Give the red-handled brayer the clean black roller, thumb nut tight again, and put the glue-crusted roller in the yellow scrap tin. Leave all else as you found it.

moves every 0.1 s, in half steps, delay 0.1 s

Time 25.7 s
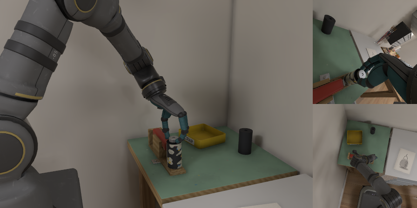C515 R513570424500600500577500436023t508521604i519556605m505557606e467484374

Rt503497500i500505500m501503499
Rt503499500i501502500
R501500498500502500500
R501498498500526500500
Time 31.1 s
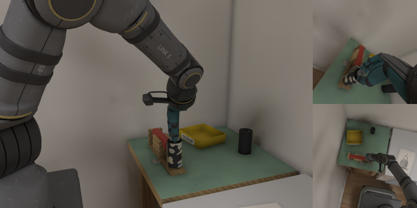C515 R513569424500600500477500597017t513524604i520555605m505554605e481490340

R501502498500348500500
R501502498500348500500
R501502498498348499500
R501502498498350499500
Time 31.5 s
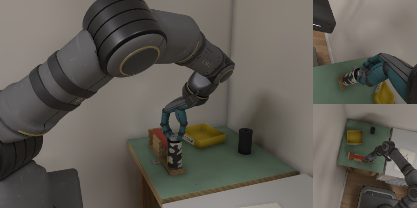C515 R513569423500600501413500549017t513525604i520555605m505554605e497505348

R498502499498356499500
R498500499497366501500
R498498499497396501500t500506498i500496499m500497499
R498498499496434500500t500501500i500500501m500499500
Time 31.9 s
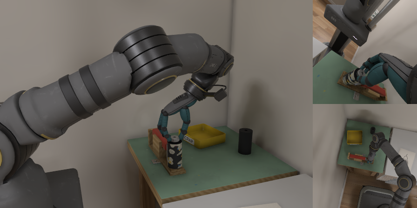C515 R513569423499600501403500477018t513524604i520555605m505555605e500513364

Rt500499500i500501500m500501500
Rt500499500i500502500m500502500
Rt500498500i500502500m500503500
Rt500498500i500503500m500503500
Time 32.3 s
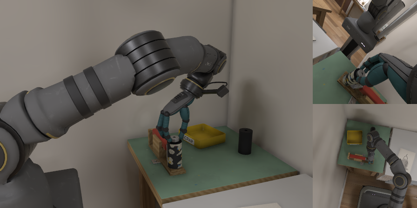C515 R513569423499600500407499464022t513522605i520557606m504557605e500514368

Rt500497500m500503500
hold
Ri500501500
Ri500501500
R501500498500520500500m501501500
R501500498501552498500t500499500
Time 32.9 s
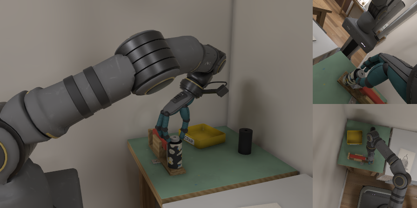C515 R513569423500600499407500464028t513519605i520559606m505559605e500514367

R501500498501590498500
R501498498500620500500e494464408
R501498498502638501500
R501496498502648501500
